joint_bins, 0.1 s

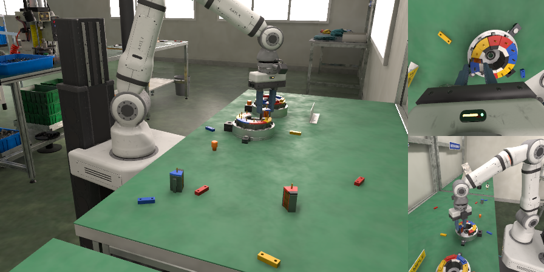R joints -33 10 113 0 57 68, 430 236 78, 0 0 -100, -57 -82 0, 33. Torso joints 365. Base. Camera 848 -796 389, -50 79 -35, 84 54 1

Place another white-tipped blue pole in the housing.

128 128 128 128 127 129 0 128 128 128 128
